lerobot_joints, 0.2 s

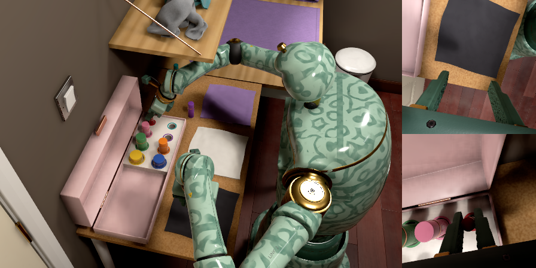R joints 92 31 -78 94 82 -96 91, 658 -137 69, 50 2 -87, 2 -100 -1, 17. L joints 110 70 -71 133 150 -119 18, 390 251 182, 1 -16 -99, -100 -1 -1, 60. Torso joints 190. Base. Camera 275 775 1113, 13 -63 -76, -98 -22 2
{"right_j1.pos": 91.9, "right_j2.pos": 31.3, "right_j3.pos": -77.8, "right_j4.pos": 94.5, "right_j5.pos": 82.1, "right_j6.pos": -96.4, "right_j7.pos": 90.5, "right_grip.pos": 15, "left_j1.pos": 109.6, "left_j2.pos": 69.6, "left_j3.pos": -71.4, "left_j4.pos": 133.3, "left_j5.pos": 150.1, "left_j6.pos": -119.0, "left_j7.pos": 17.8, "left_grip.pos": 54, "t1.pos": 190.2, "forward.pos": 0.0, "left.pos": 0.0, "turn_left.pos": 0.0}

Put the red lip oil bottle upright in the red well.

{"right_j1.pos": 91.3, "right_j2.pos": 31.2, "right_j3.pos": -77.9, "right_j4.pos": 94.1, "right_j5.pos": 81.2, "right_j6.pos": -95.6, "right_j7.pos": 90.1, "right_grip.pos": 10, "left_j1.pos": 109.5, "left_j2.pos": 69.6, "left_j3.pos": -71.4, "left_j4.pos": 133.2, "left_j5.pos": 150.1, "left_j6.pos": -118.9, "left_j7.pos": 17.7, "left_grip.pos": 54, "t1.pos": 190.2, "forward.pos": -0.2, "left.pos": 0.0, "turn_left.pos": 0.0}
